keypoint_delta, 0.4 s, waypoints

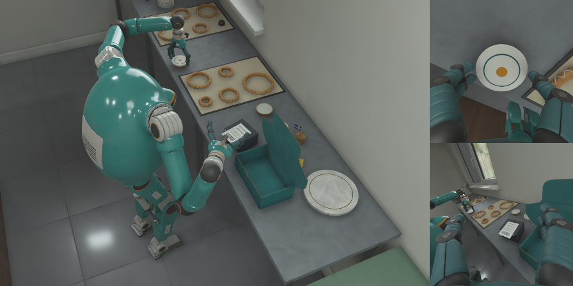R 67 1236 1152, 28 11 95, 94 19 -30, 126, tips 0 -75 146, 12 74 147, -12 74 147. L -172 1512 1941, 0 100 0, 80 0 -60, 93, tips 0 57 145, 12 -54 147, -12 -53 146. Base. Camera 1548, 1 75 66, 100 -1 0

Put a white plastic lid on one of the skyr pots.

R499499500502500500501501499 L501496500504499495496501501t500501500i500498500m500498500 B500500500
